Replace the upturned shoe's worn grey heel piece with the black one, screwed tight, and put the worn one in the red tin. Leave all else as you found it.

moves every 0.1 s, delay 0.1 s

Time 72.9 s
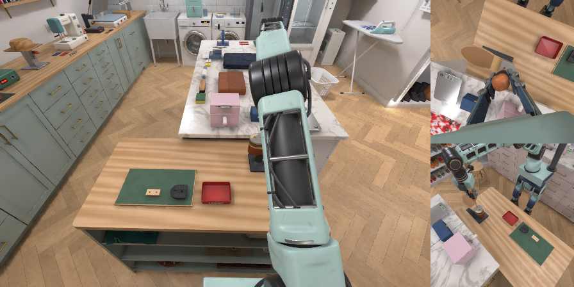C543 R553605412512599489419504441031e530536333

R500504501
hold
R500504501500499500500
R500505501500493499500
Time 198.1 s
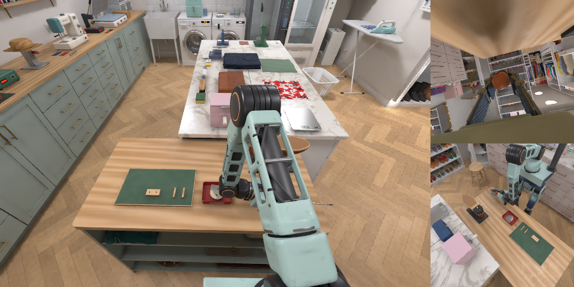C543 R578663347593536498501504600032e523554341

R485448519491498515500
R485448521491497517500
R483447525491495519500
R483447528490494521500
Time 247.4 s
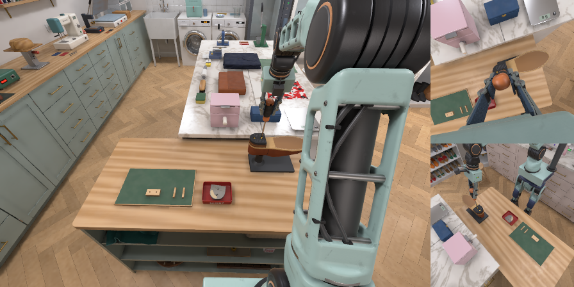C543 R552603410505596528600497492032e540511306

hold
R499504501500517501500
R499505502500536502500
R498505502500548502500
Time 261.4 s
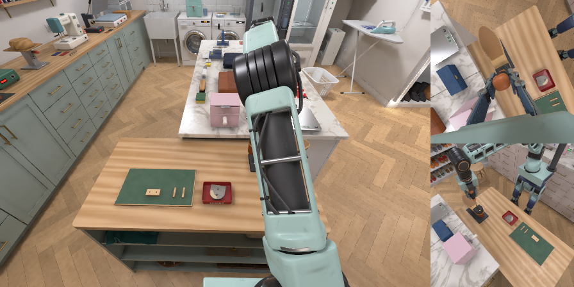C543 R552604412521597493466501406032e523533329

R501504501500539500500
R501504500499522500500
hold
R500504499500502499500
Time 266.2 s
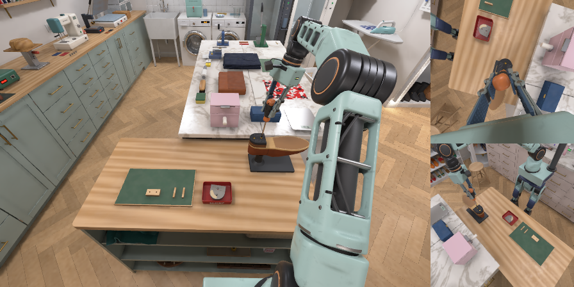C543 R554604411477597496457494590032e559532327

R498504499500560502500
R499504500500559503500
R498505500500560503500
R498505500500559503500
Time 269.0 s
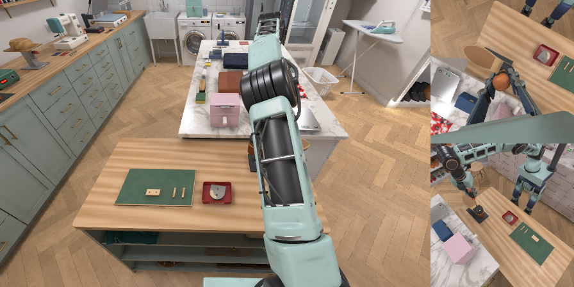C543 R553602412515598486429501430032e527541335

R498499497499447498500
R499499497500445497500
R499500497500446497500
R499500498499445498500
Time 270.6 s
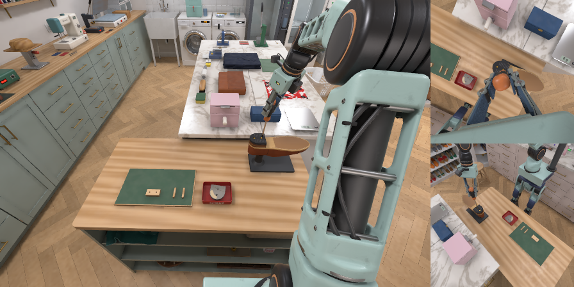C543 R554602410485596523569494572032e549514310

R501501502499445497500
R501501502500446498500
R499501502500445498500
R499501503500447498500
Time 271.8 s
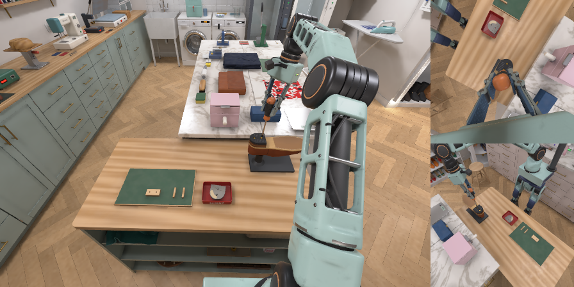C543 R554602412481598489431495573032e557538332

hold
R500504500501501500500
R501504501500509501500
R501504501500521501500
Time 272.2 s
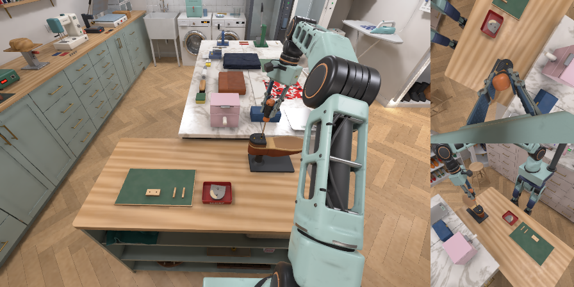C543 R554604412482598490432495573032e557537331

R500504500500537502500
R499504499501551502500
R499505499501558502500
R499505500500559502500
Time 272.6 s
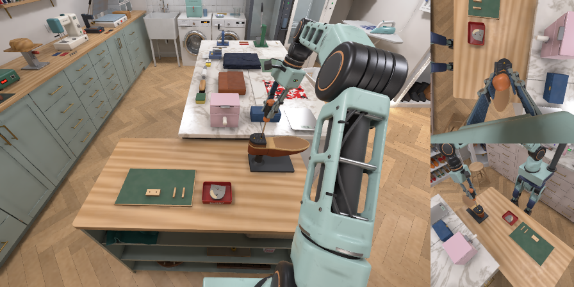C543 R554604411476597501477493597032e558528324

R499505500499559503500
R499505500500560503500e473477479
R498505500500559503500
R498505500499558503500
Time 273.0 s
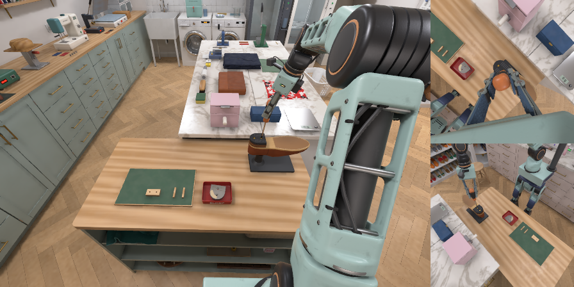C543 R553604411483596522562493579032e550515312

R498505500499557503500
R498505500499556503500
R498505500499556503500
R499505501500556504500
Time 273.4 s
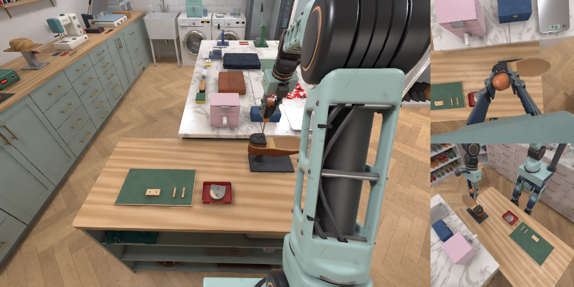C543 R553604410502596529600496505031e537512308

R499505501500557504500
R499505502500559503500
R499505502500558503500
R500505502501559503500
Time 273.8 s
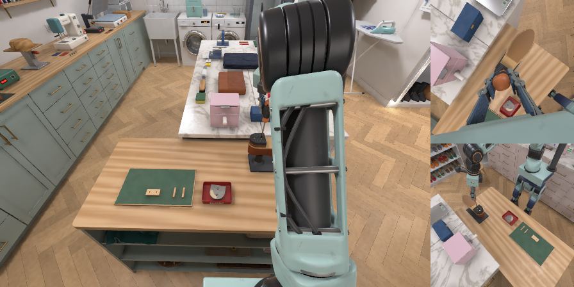C543 R552605411519596519569500428031e525517313

R500505502501559503500
R501504502500560502500
R501504502500559502500
R502504501501558502500
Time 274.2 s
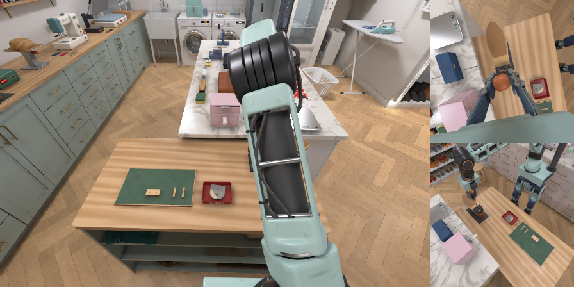C543 R552605411523597498488501401031e521530326

R501504500501549501500
R501504500500540500500
R500504500500523500500
R501504500
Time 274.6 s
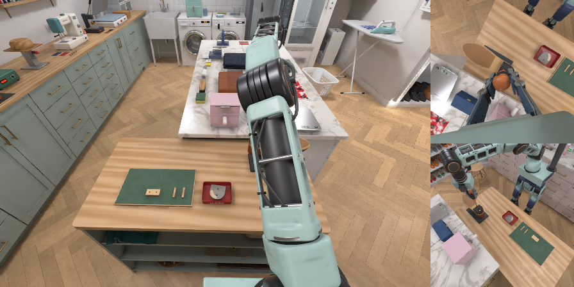C543 R553605412513598485424500435031e527543336

hold
hold
R500497501
R500491500499499499500
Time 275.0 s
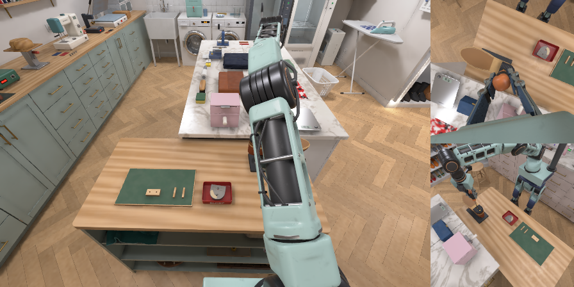C543 R553605412512598484420500440031e528543337

R500491500500492499500
R499496499500482499500
R498499499500467499500
R498499499500454498500
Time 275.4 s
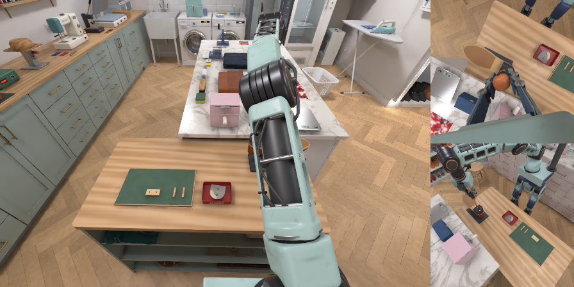C543 R553602412515598486429501430031e526541336

R498499498500448497500e479468472
R499499497500446497500
R500500497499446497500
R500500497499445497500
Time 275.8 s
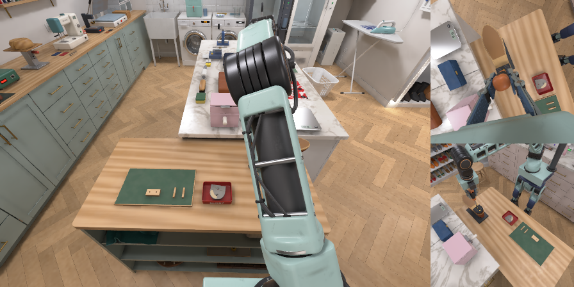C543 R552602411524597501495502400031e519528324

R501500498499446498500
R501499498499447498500
R502500498499446498500
R502500498500447498500
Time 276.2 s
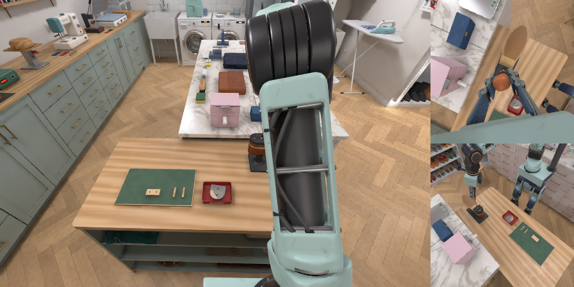C543 R552602410519596519571500430031e525516312

R502500499500447498500
R502499500499448497500
R502500500499449497500
R502500501499448498500
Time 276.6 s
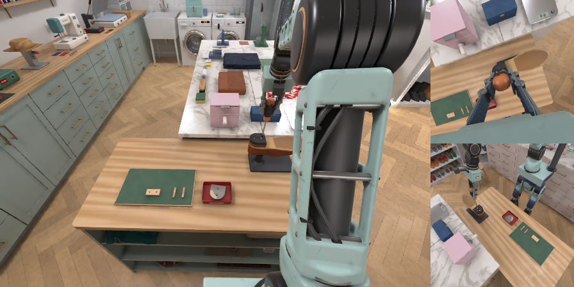C543 R553602410503596528600497501031e536511307

R502501501500447498500
R502501501500446498500
R502501501500446497500
R501500502500446497500
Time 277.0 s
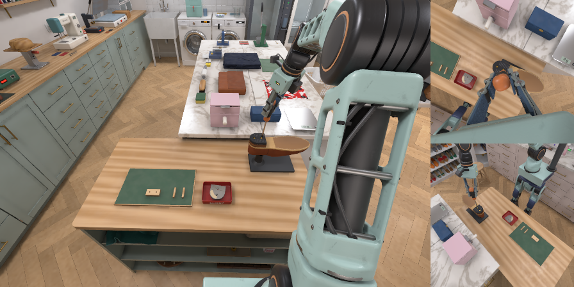C543 R554603410485596522568494573031e548514310

R501500502500446497500
R500501503499446498500
R500501503499446498500
R499501502500447498500
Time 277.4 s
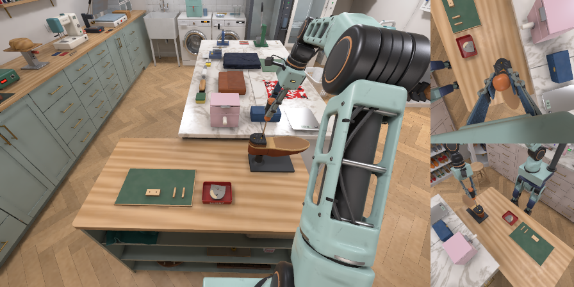C543 R554602411477597505493493600031e556525321

R499500502500458498500
R499500501500471498500
R499500500500485499500
hold
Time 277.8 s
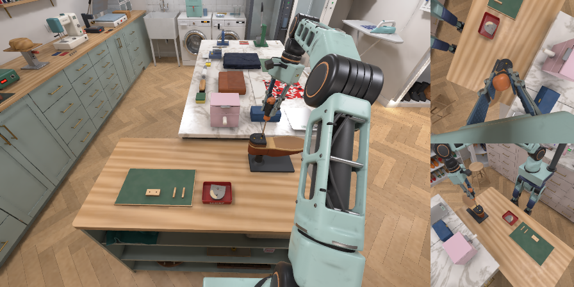C543 R554603412481598490434495575031e557537331

hold
hold
R499506501501500500500
R499510501
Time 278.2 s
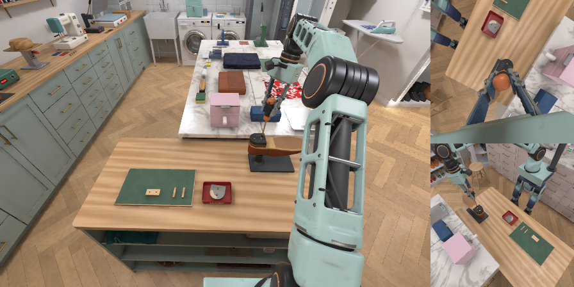C543 R554603411481598489431495573031e556538331

R500507500
R500504501500502500500
R501504501500509501500
R501504500500520501500
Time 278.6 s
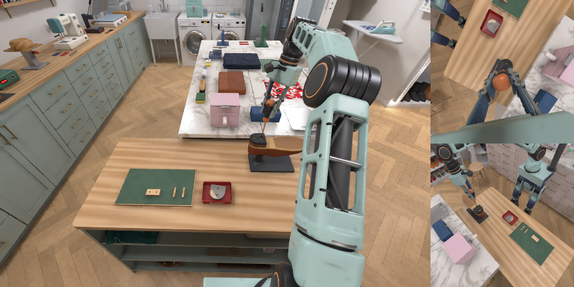C543 R554604412481598490432494573031e557537331

R500504499500535502500e499476482
R500504499500548502500
R499504499500555502500
R499504499500556502500
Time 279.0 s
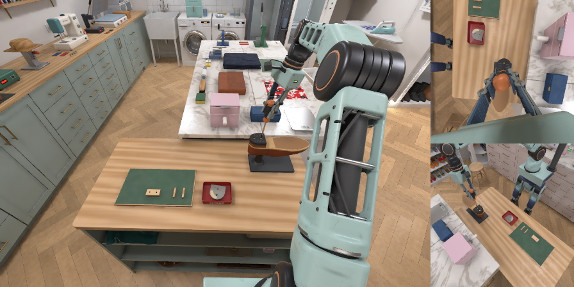C543 R554605411476597502475492597032e556528324

R498505500500558503500
R499505500499557503500
R499505500499556503500
R498505500499558503500
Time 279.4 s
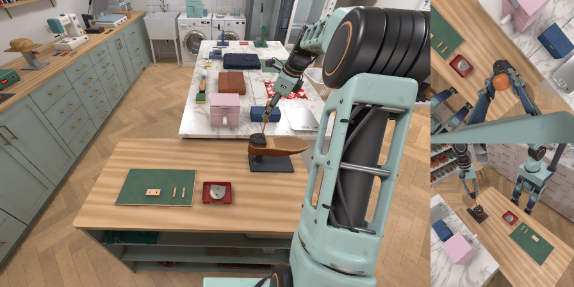C543 R553605411482596521556493583032e550516313

R498505500500556503500
R498505500499554503500
R499505500500555504500
R498505500500553503500
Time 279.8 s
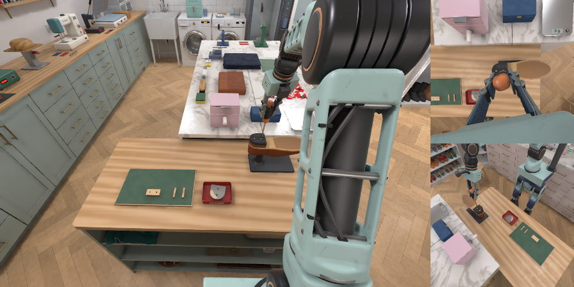C543 R553605410501596529599496513031e538512308

R498505501500545503500
R499505501499536503500e479511512
R500505501500521502500
R500505500500508501500
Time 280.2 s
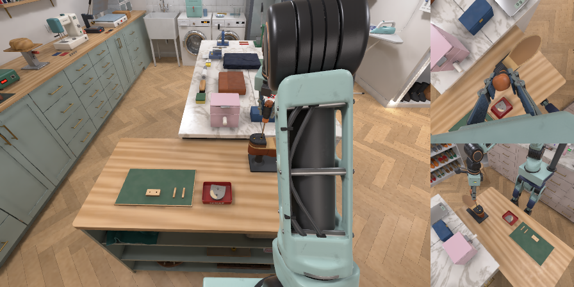C543 R552605411515596523585499448031e527515311

hold
hold
R499505501500515501500
R499505501500528501500
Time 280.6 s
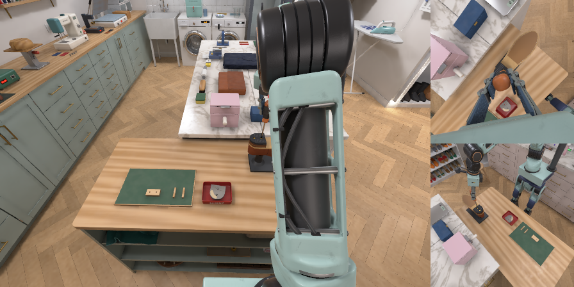C543 R552605411516596522582499443031e526515312

R499505501500534502500
R500505501500533502500
R501505501501522501500
R501505501501511500500
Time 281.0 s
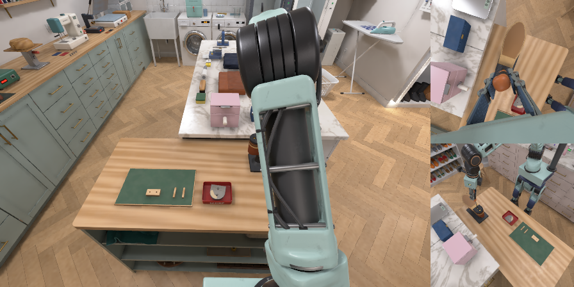C543 R552605411522597514552501415032e521520317

hold
R501505501500503500500
hold
hold
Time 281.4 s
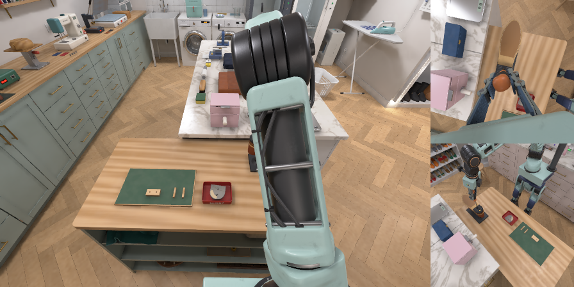C543 R552605411522597513546501411032e520521318

R501504500500496500500
R502504500500490499500
R501504500500492499500
R501502500
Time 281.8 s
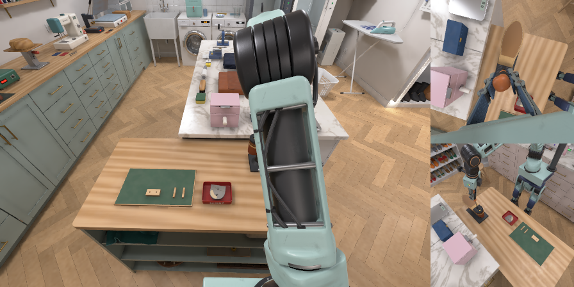C543 R552605411522597514553501415032e521520316

R501496500
R501488498
R500481485
R499480472
